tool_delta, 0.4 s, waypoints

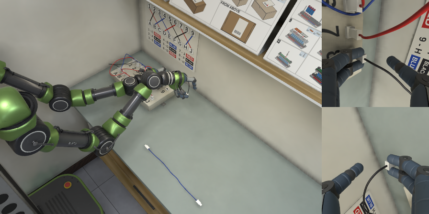R 137 1017 978, 57 79 20, -74 61 -28, 40, tips 0 -29 146, 12 28 146, -12 28 146. L 14 1117 1171, 59 62 52, 45 -79 42, 37, tips 0 28 146, 12 -27 146, -12 -27 146. Base. Camera 1218, 0 76 65, 100 0 0

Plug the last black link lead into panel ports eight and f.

R500500500500500501501t500500500i500500500m500499500 L500495504500500500501i500500500m500499500 B500499500
